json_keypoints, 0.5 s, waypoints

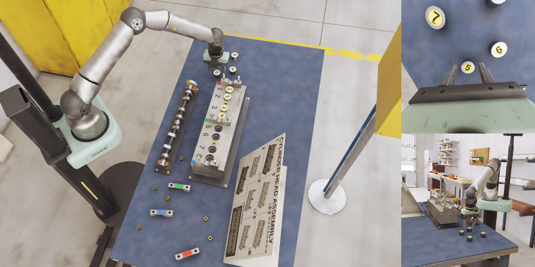R 668 -35 27, 0 0 -100, 65 -76 0, 51. Base. Camera 64 -971 1347, 23 46 -86, 83 -55 -7
{"arm": {"points": [667.8, -34.7, 147.4, 644.6, -8.5, 27.4, 690.6, -61.9, 27.5]}, "base": [0.0, 0.0, 0.000]}

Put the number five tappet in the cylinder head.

{"arm": {"points": [667.5, -34.6, 143.5, 657.5, -23.5, 23.5, 677.4, -46.7, 23.6]}}
